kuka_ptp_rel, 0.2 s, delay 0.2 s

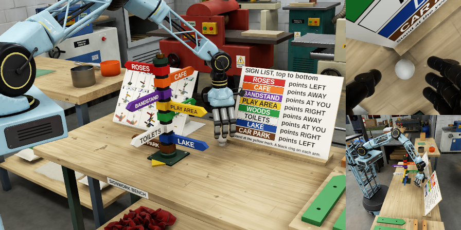R joints -28 68 -34 79 45 47 93, 837 94 72, 0 -1 -100, -42 -91 1, 74, tips 0 -49 176, 30 48 178, 0 48 178, -30 48 178. Torso joints 586. Base. Camera -79 -1100 711, 47 81 -36, 85 -53 -7

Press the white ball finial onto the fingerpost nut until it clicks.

PTP_REL {A1 0.27, A2 0.80, A3 0.50, A4 -0.11, A5 0.34, A6 -0.84, A7 -0.27}
GRIP(57.1)
SET_thumb({thumb_x 0.0, thumb_y 7.2, thumb_z 0.0})
SET_index({index_x 0.0, index_y -7.2, index_z 0.0})
SET_middle({middle_x 0.0, middle_y -7.3, middle_z 0.0})
SET_ring({ring_x 0.0, ring_y -7.2, ring_z 0.0})
